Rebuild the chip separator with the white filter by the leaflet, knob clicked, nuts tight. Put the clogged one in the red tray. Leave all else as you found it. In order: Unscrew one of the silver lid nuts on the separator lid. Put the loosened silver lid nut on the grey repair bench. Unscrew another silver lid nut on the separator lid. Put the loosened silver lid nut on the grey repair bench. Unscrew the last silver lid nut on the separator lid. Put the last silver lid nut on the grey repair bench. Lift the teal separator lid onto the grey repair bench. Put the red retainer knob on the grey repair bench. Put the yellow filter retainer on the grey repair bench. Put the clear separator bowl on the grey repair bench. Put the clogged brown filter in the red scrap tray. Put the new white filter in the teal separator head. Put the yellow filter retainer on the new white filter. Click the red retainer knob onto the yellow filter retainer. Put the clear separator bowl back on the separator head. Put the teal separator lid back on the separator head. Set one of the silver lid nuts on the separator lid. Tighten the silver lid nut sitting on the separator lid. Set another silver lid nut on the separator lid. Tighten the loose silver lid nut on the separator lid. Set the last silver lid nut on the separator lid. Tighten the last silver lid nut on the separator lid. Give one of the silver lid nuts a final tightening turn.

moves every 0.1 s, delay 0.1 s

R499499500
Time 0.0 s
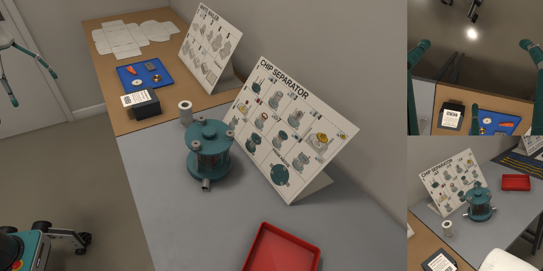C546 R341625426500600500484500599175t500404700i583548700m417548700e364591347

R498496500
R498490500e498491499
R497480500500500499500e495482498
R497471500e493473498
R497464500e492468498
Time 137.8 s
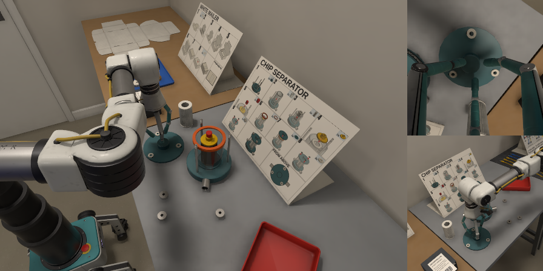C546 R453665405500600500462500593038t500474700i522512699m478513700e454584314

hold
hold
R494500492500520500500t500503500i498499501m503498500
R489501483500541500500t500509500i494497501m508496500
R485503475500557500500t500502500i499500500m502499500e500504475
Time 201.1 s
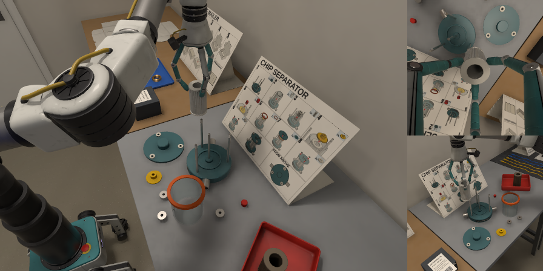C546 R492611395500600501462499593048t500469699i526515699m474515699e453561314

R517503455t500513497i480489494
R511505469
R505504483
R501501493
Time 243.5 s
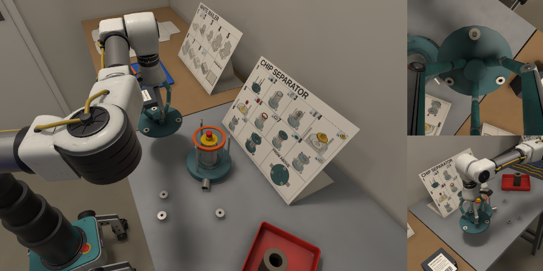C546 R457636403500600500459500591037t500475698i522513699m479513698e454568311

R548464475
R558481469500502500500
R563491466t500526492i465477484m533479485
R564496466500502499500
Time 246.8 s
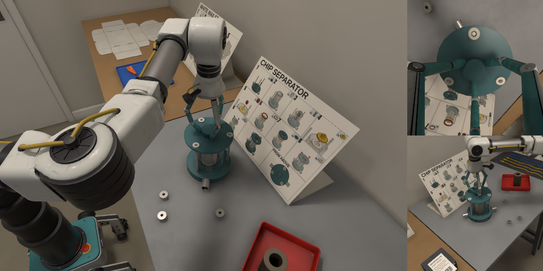C546 R497637382500600500464500593037t500474698i522512698m479512698e454572301

R499504500m538476482
hold
hold
R499500500
R499496500
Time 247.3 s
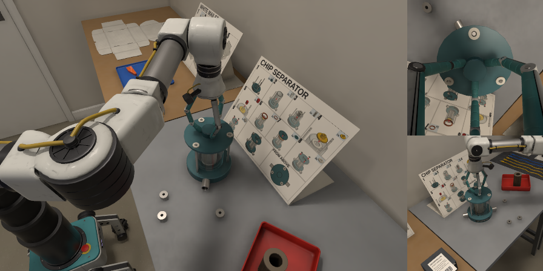C546 R497637382500600500464500593036t500475698i522513698m479512698e454572301

hold
R499496500t500531490i461474481m537476482
R499496501
hold
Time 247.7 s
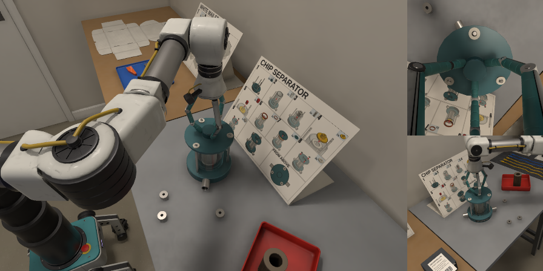C546 R497637382500600500464500593037t500474698i522512698m479511698e454572301

R498496502t500530490i462475482m536477483
R497497501
hold
R497498499t500529490i463475482m535478483
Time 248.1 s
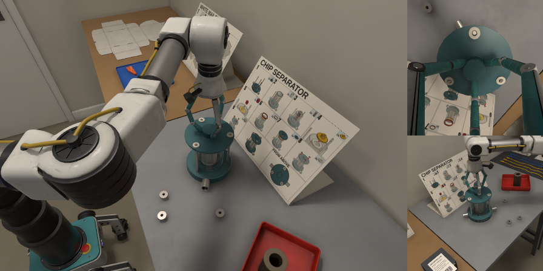C546 R497636382500600500464500593037t500474698i522512698m479511698e454572302

hold
R499499499
Rt500531490i462475481m536477483
R500499500
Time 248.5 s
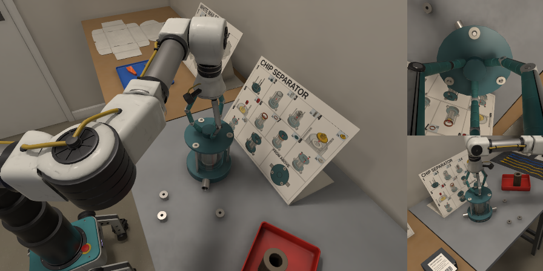C546 R497637382500600500463500593037t500474698i522512698m479511698e454572301

hold
R499498501
R498499501
R498501501
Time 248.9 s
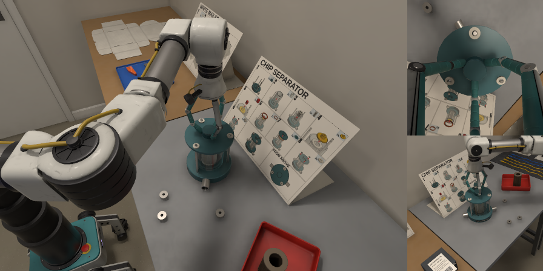C546 R498637382500600500464500593037t500474698i522512698m479511698e454572301

R498503501t500529490i463475482m535477483
R498504501
R498501500
R498499500t500531490m536477483
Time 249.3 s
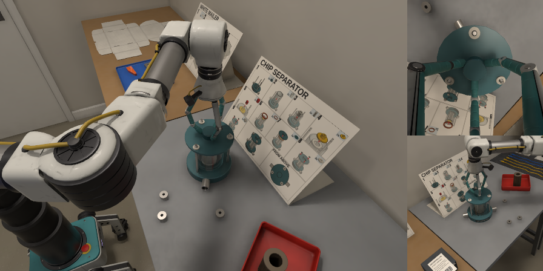C546 R497638382500600500464500593037t500474698i521512698m479511698e454573301

Rt500532489i462473481m538477482
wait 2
Rt500516496i480486493m520488493
Rt500500501i500500501m500500501
Rt500499500i501500500m499500500
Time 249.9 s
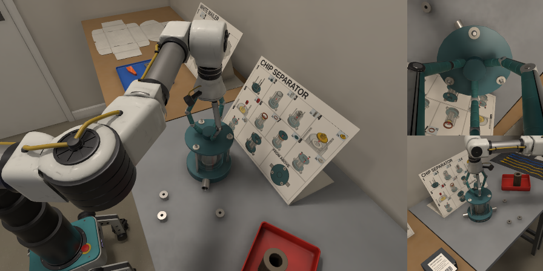C546 R497638382500600500464500593040t500472699i523513699m478512699e454573301

R498500501t500499500i501501500m499500500
Rt500499499i501501499m499500499
hold
Rt500499500
hold
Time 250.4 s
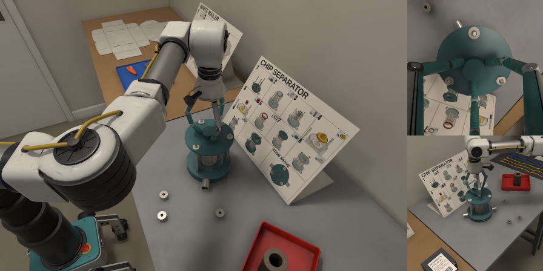C546 R497639382500600500464500593043t500470698i524514698m476512698e454573301

R499494500
R499485500t500501500e499490500
R496473497500497500500e499486499
R492462492500492500500e497482493
R484463481500486500500t500501500
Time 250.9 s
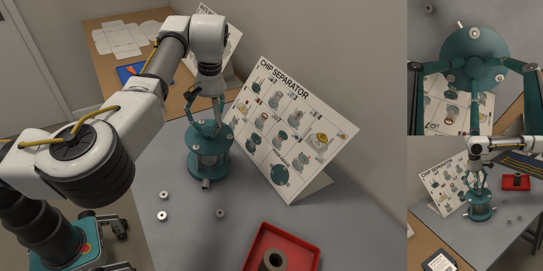C546 R496631381500600500459500591043t500471698i524514698m476512698e453569301

R473473466500480500500t500499501i502501501m498502501
R464485453500476500500i503501501m497503501
R459493446500473500500t500498501
R457497443500473500500e481505436
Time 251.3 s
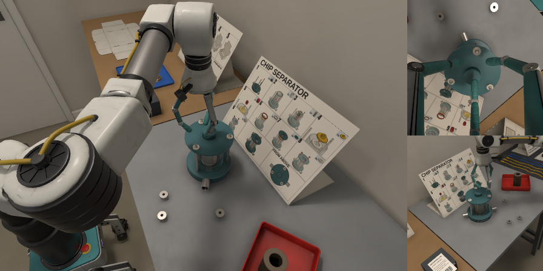C546 R488626369500600500441500581047t500470699i526515699m474515699e450568286

R456500443499472500500t500499500e477506436
R458508446499472500500e475508440
R461522451499472501500e475514445
R467537459499473501500e476519453
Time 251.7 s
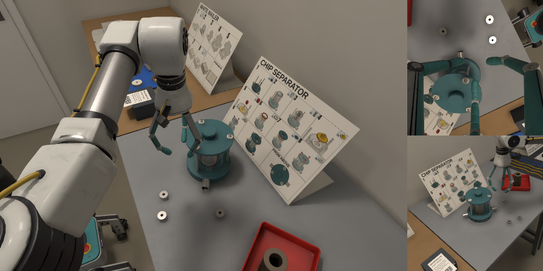C546 R475628352501600500419501559049t500469699i527515699m473515699e443570267

R473550466499473501500e478524460
R477558471499473501500e479523465
R478561474500472501500
R479561475500472501500
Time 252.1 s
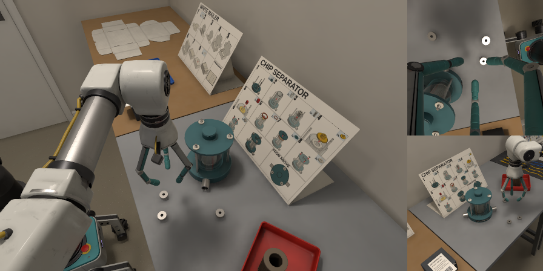C546 R467648340500600500404500529049t500469699i527515699m473515699e437577256

R480561476500472500500
R483557479500472500500
R487549485500472500500
R491536491500477500500
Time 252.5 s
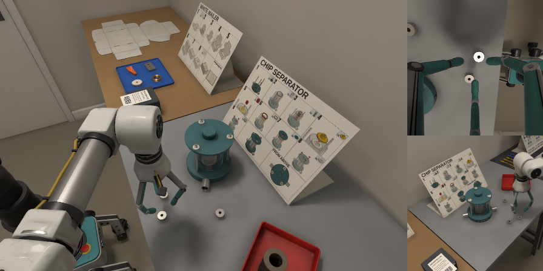C546 R462664334500600500400500503049t500469699i527515699m473515699e431583249

R495521496
R497509499500493499500
R498502500
hold
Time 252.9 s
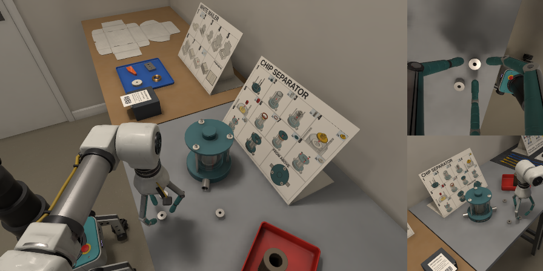C546 R461669333500600500400500490049t500469699i527515699m473515699e431585248

hold
hold
R499508501t500505500i496498500m504498500
R500516501
R499520501t500505500i496498500
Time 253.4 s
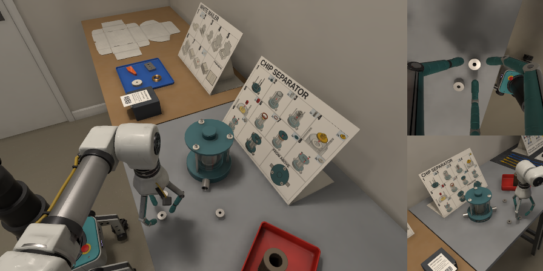C546 R461670333500600500401500490044t500472699i525514699m475514699e431586248

R499518501t500505499i495497499m505497499
R499511500t500516495i481489494m519489494
R499505500t500503500i497498500m503498500
Rt500495502i505503502m495503502
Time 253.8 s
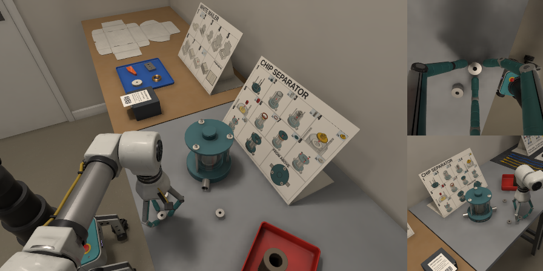C546 R462676333500600500401500490023t500481697i515509697m484509697e431588249

Rt500493503i507504503m493504503
Rt500496501
Ri501501500m499501500
Rt500505499i496498499m503498499
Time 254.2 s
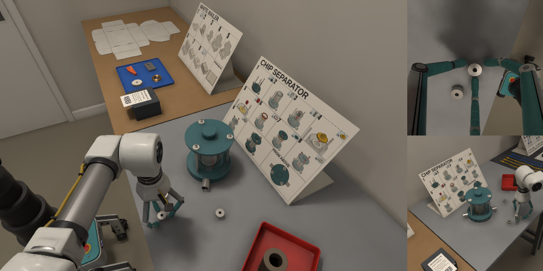C546 R462676333500600500401500490038t500475700i522513700m478513700e431588249

Rt500506499i494497499m505497499
Rt500506500
Ri497498500m504498500
Rt500509497i489493496m511494496
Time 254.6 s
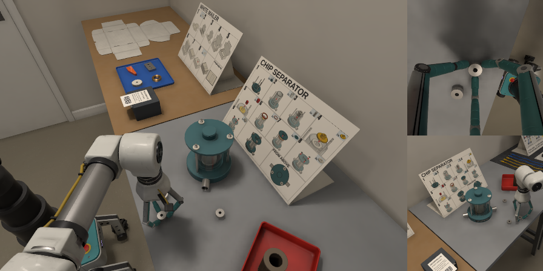C546 R462676333500600500401500490026t500481700i517510699m482510699e431588249

Rt500519493i476486490m524486491
Rt500522491i472484487m527484488
R499494501t500519493i475485489m524486490
R499487501t500517494i476485490m523487491
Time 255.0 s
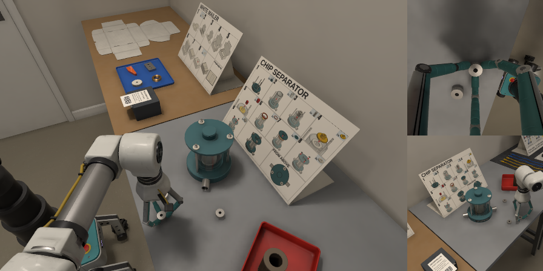C546 R462676333500600500401500490021t500484698i515510699m485509698e431588249

R499479501t500517494i476484489m524486490
R498476500i475483489
R498480500
hold
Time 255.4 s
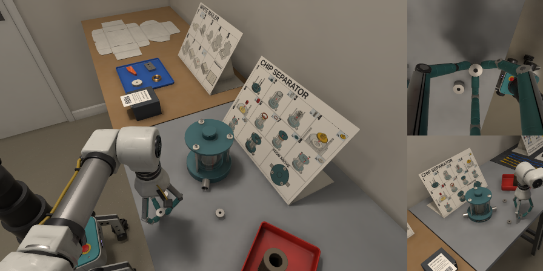C546 R462670333500600500400500490021t500484698i515510699m485509698e430586248

hold
hold
hold
R503486509500494500500e505493505
R507472518500488500500
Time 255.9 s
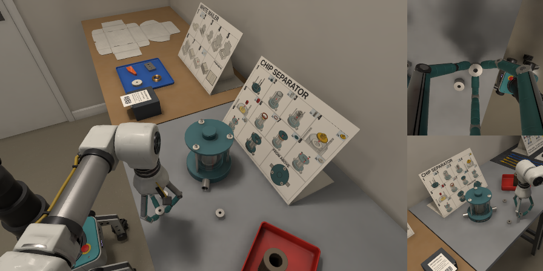C546 R462669333500600500401500490021t500484698i515510699m485509698e431585248

R511457527500483500500
R513448532500482500500
R514444535500481500500
R515442536500481500500
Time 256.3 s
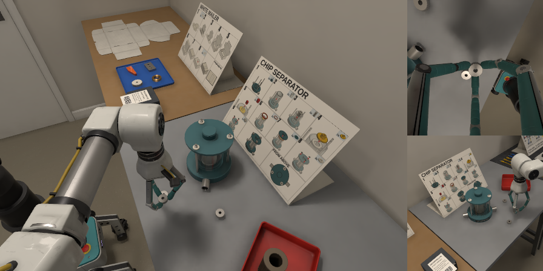C546 R466654342500600500404500471021t500484698i515510699m485509698e437581256

R515442537500481500500
R516442538500481500500e520476536
R517448542500481500500
R520456547499481500500
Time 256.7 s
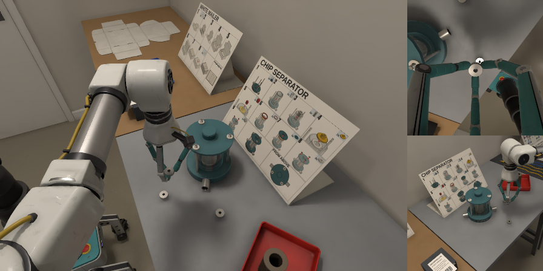C546 R471639353500600500411500454021t500484698i515510699m485509698e444574267

R523469554500481500500
R525480559500481500500
R527488562500481500500
R527492563500481499500e515494564
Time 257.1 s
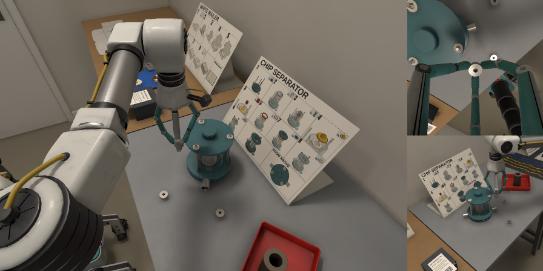C546 R480629371499600500424499435021t500484698i515510699m485509698e451570286

R527493562500481499500
R525494560500481499500
R522494552500481499500i475483488m525486489
R517496542501482499500
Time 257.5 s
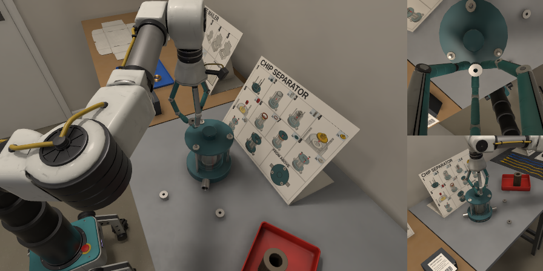C546 R487628388499600499437499422021t500484698i515510699m485509698e454568307

R511497527501486499500
Rt500518494i473483488m525485489
R501498505
Rt500519494i472483487m526484488
